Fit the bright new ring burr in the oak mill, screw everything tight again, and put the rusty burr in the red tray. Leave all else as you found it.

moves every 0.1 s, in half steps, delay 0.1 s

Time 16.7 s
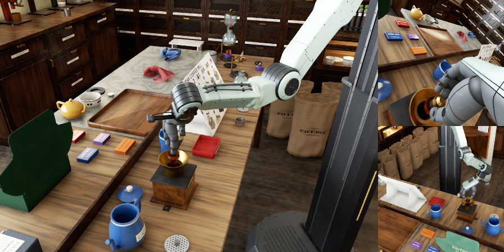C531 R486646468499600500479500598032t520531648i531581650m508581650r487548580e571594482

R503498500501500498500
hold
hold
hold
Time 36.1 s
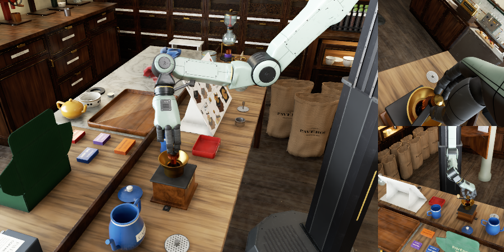C531 R486645468500600500494500400031t520530648i531579650m508579650r487551571e567597508

R503502500500580500500t499501500i500502500r500498508
R501500498500578500500
R501500498500574500500r500500503
R500502500500572500500
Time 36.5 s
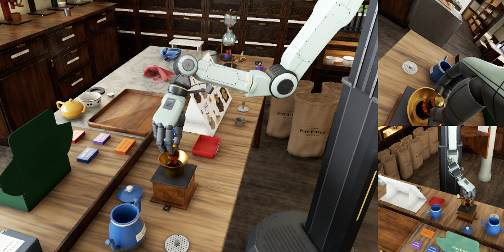C531 R486645468501600500439500421032t520530649i531582650m508581650r487549579e583607508

R500502500502570501500r500500501
R501502498502566501500
R501502498502566501500
R500502500502566501500
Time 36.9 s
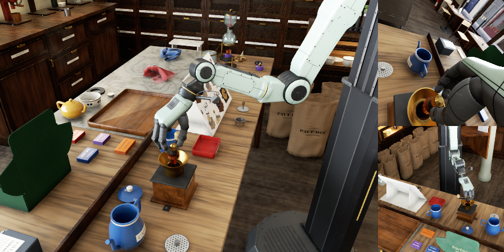C531 R486645468500600499408500461032t520531649i531581650m508581650r487549579e592611505

R500500500502566501500
R501502498501566498500
R501502498501566498500
R500502500503568500500
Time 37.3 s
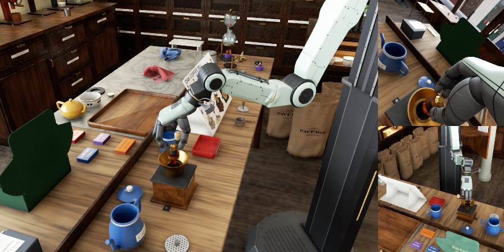C531 R486645468500600499401500511032t520531649i531581650m508581650r487549579e593611501

R500502500503570500500
R500500497501572498500
R500502497501574498500
R500502500501576498500
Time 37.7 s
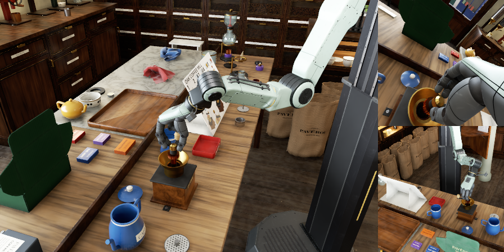C531 R486645468499600499421500561032t520531649i531581650m508581650r487549579e587607493

R500500500501578498500
R501500498502580497500
R501500498502580497500
R500498500501556498500
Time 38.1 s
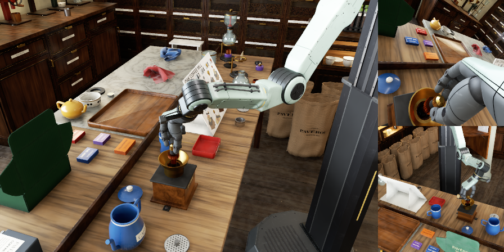C531 R486645468499600500469500595032t520531649i531581650m508581650r487549579e574596483

R500498500501524498500
hold
hold
Ri500499500m500499500
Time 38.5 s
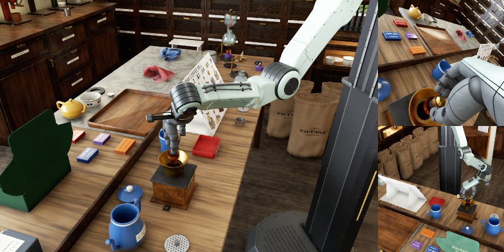C531 R486645468500600500480500598032t520531649i531581650m508581650r487549579e571594482

Rt500504500i500496500m500495500
R500500500500498500500i500495500
Rt500504500i500495500m500495500
R500500500500498500500t500504500i500495500m500494500
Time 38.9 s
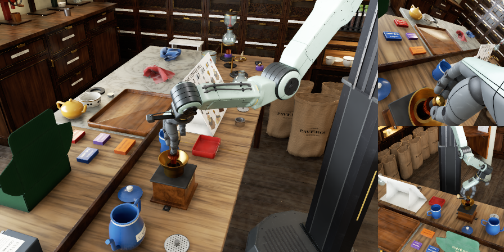C531 R486645468500600500479500598023t520534649i531577650m508576650r487549579e571594482

Rt500504500i500495500
R500500500t500499500i500495500m500499500
Ri500494500
R500500500500498500500t500502500i500499500m500497499
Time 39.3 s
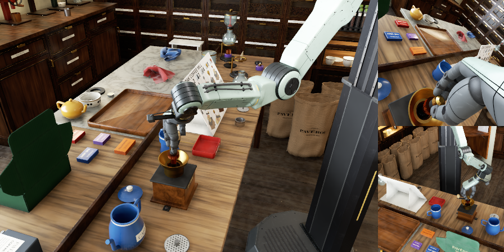C531 R486645468500600500478500598021t520534649i531572650m509575651r487549579e571594482

R500500500500492500500t500509498i499497498m499494498r500500499
R501500498500466500500t501513497i498496498m499493497r500500496
R501500498500436500500i499495498
R502500501500422500500t500512497m500493497r500500496
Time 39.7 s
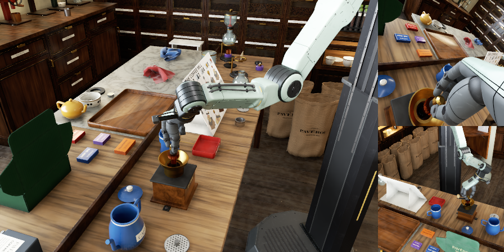C531 R486645468500600500454500589017t520536649i531571650m508573650r487549576e578600485

R502500501500422500500t500513497i499493498m500492497r500500497
R502500501500422500500t499515496r500500497
R500500500499424502500m500492497r500500497
R500500503499426502500r500501497
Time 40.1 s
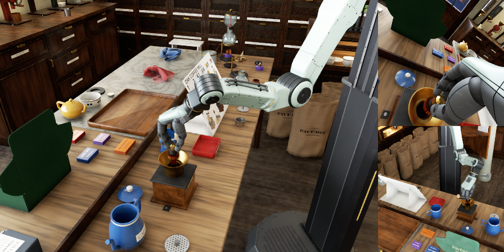C531 R486645468500600501409500541017t521536649i531571650m508573650r487549572e589608495

R500500503499430502500r500501497
R499500502498432499500
R499500502498432499500r500501497
R499500502497434500500
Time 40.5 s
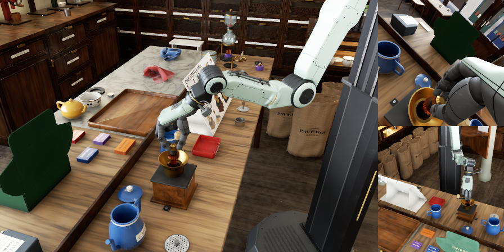C531 R486645468500600501400500497017t521536649i531571650m508573650r487550569e593611502

R500500503497434500500
R499500502500434500500t498515496r499501499
R499500502500434500500
R499500502498434499500
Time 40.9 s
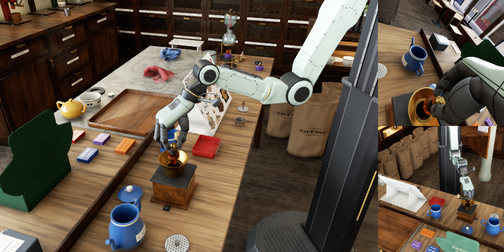C531 R486645468499600501414500449017t520536649i531571650m508573650r486551567e591611506

R498500503498432499500
R498500503498430499500
R496500502500428497500
R496500502500424497500
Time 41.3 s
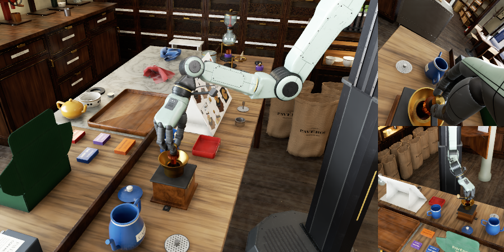C531 R486645468499600501452500412017t520536649i531571650m508572650r486551567e580606508

R496500502500422497500
R496500502500422497500
R497500500500422497500
R497500500498424499500
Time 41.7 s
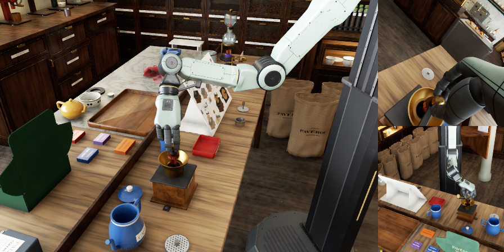C531 R487645468499600500509500400017t520536649i531571650m508572650r486551567e564595508

R497500500500432500500
R497498500501458498500
R497498500501484498500
Rt497515496
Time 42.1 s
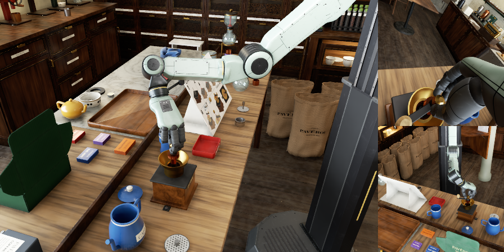C531 R486645468499600500541500409017t521536649i531571650m508573650r486551567e554586505

hold
Rt497512496i499494498m500494497
Rt499505499i500498499m500497499
Rt500499500i500501500m500499500
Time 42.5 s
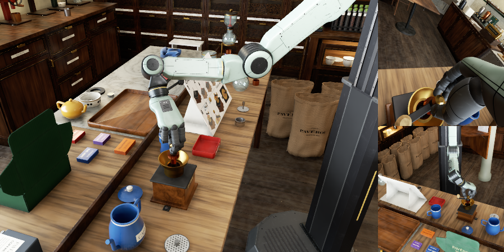C531 R486645468499600500542500409018t520536649i531572650m509573650r486551567e554585505

R497500500501502498500m500501500
R497500500501506498500t500499500i499501500
R497500500501528498500t500499500m500501500
R500500500500554500500t500497500i500502500m500502500
R502500501500570500500t500494500i500507500m500507500r500499503
